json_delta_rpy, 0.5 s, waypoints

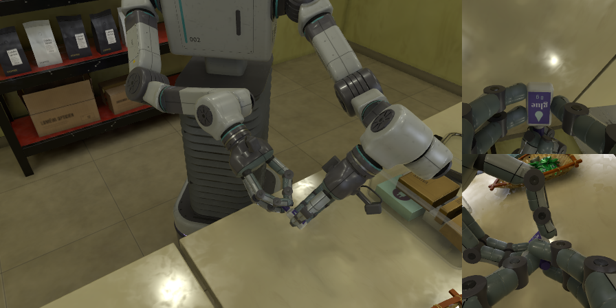R 697 287 96, 52 70 -49, 70 -68 -23, 0, tips 0 -6 145, 12 -1 143, -12 10 147. L 716 321 81, 18 -58 -80, 86 -30 41, 18, tips 0 18 145, 12 -18 146, -12 -17 146. Camera 1200 300 610, -76 -18 -62, -22 98 -2

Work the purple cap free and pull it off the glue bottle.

{"right": {"position": {"x": -6.9, "y": -12.6, "z": 7.4}, "thumb": {"thumb_x": 0.0, "thumb_y": 19.5, "thumb_z": -11.1}, "index": {"index_x": 0.0, "index_y": -9.1, "index_z": -4.8}, "middle": {"middle_x": 0.0, "middle_y": -19.1, "middle_z": -8.8}}, "left": {"position": {"x": -0.3, "y": 1.2, "z": -0.3}, "rotation": {"roll": 0.1, "pitch": 0.0, "yaw": -0.1}, "grip": 0.03, "thumb": {"thumb_x": 0.0, "thumb_y": -19.9, "thumb_z": -8.9}, "index": {"index_x": 0.0, "index_y": 14.9, "index_z": -5.3}, "middle": {"middle_x": 0.0, "middle_y": 14.5, "middle_z": -5.4}}}
